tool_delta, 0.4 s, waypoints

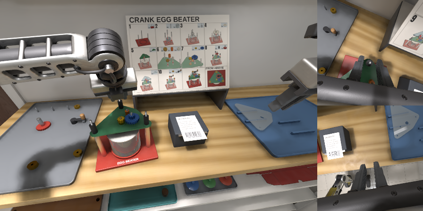R 290 192 256, -7 94 33, 98 0 20, 18. L -132 244 372, -17 83 53, 95 0 31, 29. Base. Camera 420, 0 60 80, 100 0 0

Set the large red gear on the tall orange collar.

R500500500 L533445494497492506502 B500500500
